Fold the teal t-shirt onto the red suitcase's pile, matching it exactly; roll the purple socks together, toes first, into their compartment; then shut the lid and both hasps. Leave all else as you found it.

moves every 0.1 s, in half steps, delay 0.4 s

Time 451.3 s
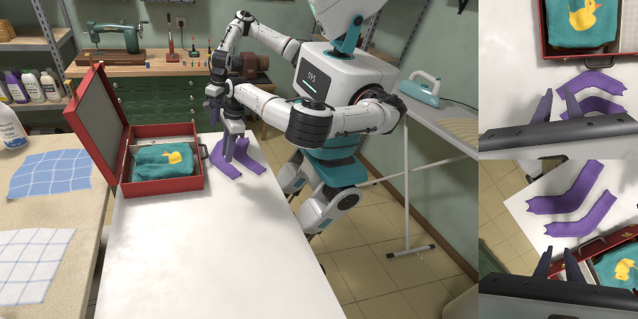C539 R488648489494600498460495408029e513563560 L501649431493600500467498594029e542572366

R524520505501486495500 L516518512501474495500
R515512503e501500502 L511512507501484497500
Re501494497
hold
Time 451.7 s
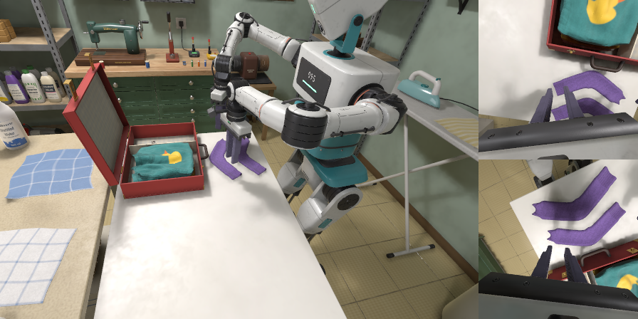C539 R493652490498600499471499404032e512565561 L506653434498600499446499584032e541574368

hold
hold
hold
R502520496 L501520502
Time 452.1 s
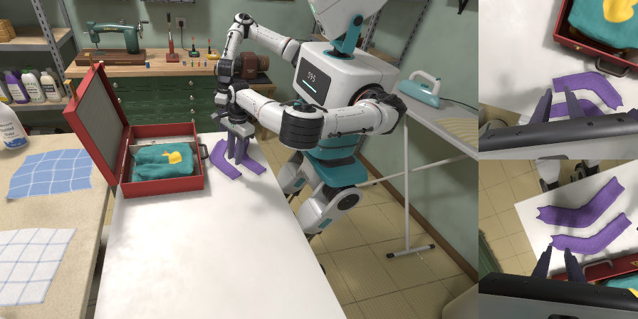C539 R496655491500600500477500403032e512565561 L508655436500600500436500577032e540575369

R504540491 L501540502
R504548491 L500546504
R504544491 L500542504
R505538493 L502538503
R502532492 L501534502
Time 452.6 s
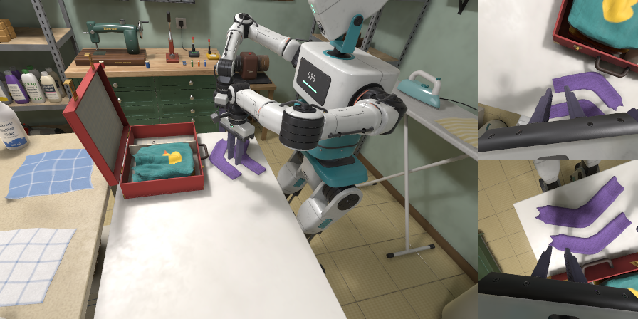C539 R496657490500600500477500403032e512566560 L508657436500600500436500577032e540576369

R501528495 L500528500
R501524497 L500524500
R502520499 L501520502
R500518500e497502495 L500516500
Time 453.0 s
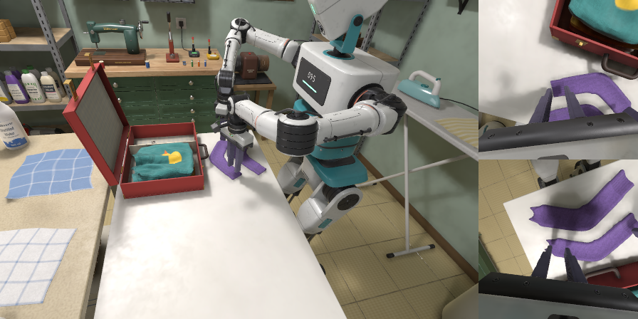C539 R498666489500600500477500403032e509570557 L509666437500600500436500577032e539581371

R500514500 L500514500
R499510498 L500512500
R500510500 L500510500
R500506500 L500506500
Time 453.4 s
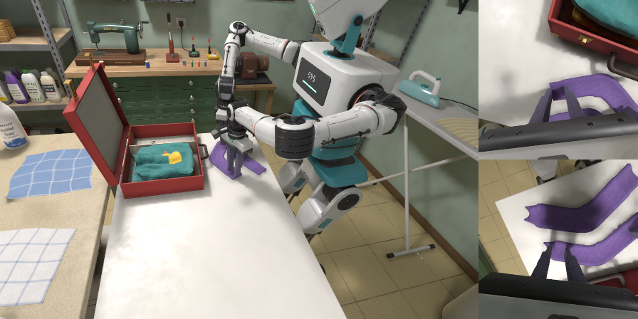C539 R498672488500600500477500403032e508573555 L509672437500600500436500577032e538584371

R500504500 L500504500
hold
hold
R499502498500500500495 L499504503502498499495
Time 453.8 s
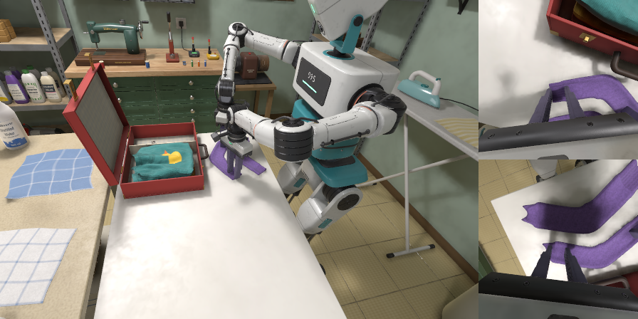C539 R498675488500600500477500403032e507574554 L509675437500600500436500577032e538586372

R498502497500500500490 L496504505502498499490
R499502494 L496504505500500500500
R499502494500500500490 L496504505500500500490
R499502494 L496504505500500500490
R499502494500500500490 L498504504500500500490
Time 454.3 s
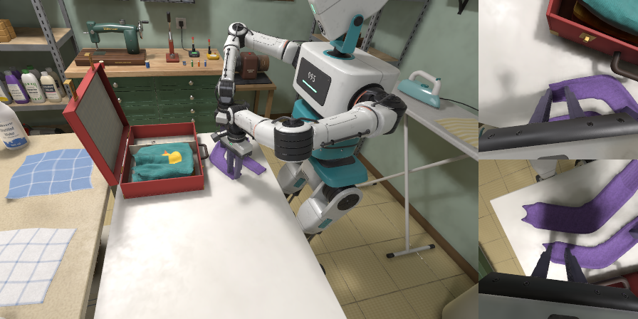C539 R498675487500600500477500403032e507574554 L508675437500600500436500577032e538586372

R500502496500500500490 L498504504500500500490
R500502496500500500490 L498504504500500500490
R498502497499500498490 L499504503500500500497
R498502497501500497497 L498504501
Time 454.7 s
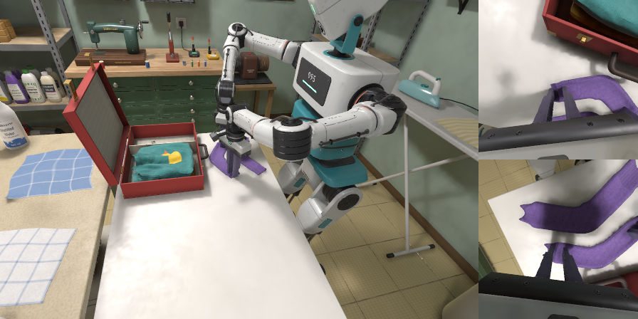C539 R497675486500600500477500403022e507574553 L507675438500600500436500577022e538586373

R499502498500500500500 L498504501500500500497
hold
L500504500500500500504
R500502500500500500495 L500504500500500500495
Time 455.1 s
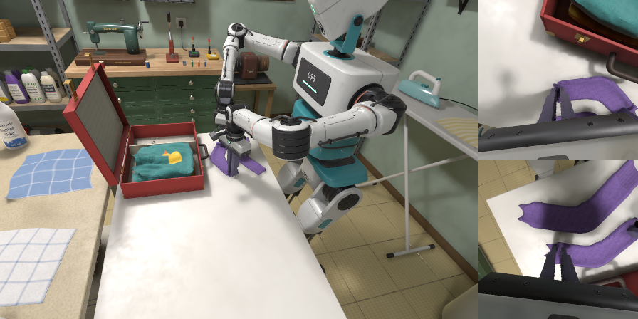C539 R497675485500600500477500403012e506574552 L507675439500600500436500577010e537586374

hold
R500502500500500500495
R499502498 L498504501
hold
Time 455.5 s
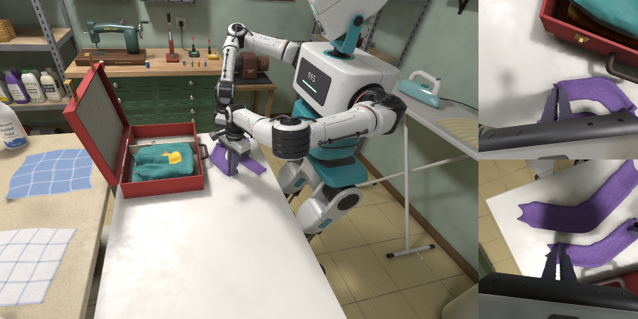C539 R497675485500600500477500403005e506574552 L507675439500600500436500577005e537586374

hold
hold
hold
R500488500 L500488500
R500474500 L501474502
